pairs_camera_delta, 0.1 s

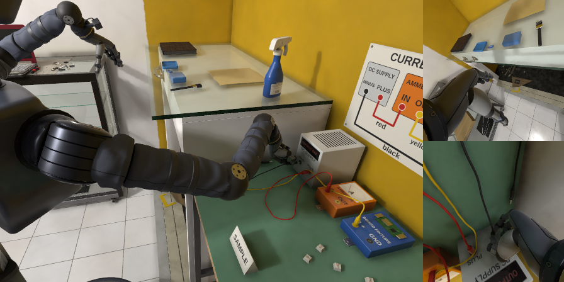R 312 86 928, 84 54 3, -20 26 95, 1, tips 18 35 106, 18 57 108, 7 45 62, -10 43 55, -22 42 50. L -410 -296 980, -2 86 52, -47 45 -76, 96, tips 15 12 123, 21 -106 124, 4 -106 125, -13 -107 122, -28 -104 102. Camera 599, 2 -86 -52

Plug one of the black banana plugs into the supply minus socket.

R: position x=+1 y=+0 z=+0 grip=-1 thumb thumb_x=+0 thumb_y=+8 thumb_z=-4 index index_x=+1 index_y=-7 index_z=-4 middle middle_x=+0 middle_y=+0 middle_z=+0 ring ring_x=+0 ring_y=+1 ring_z=+1 little little_x=+0 little_y=+0 little_z=+0 | L: position x=+0 y=+0 z=+0
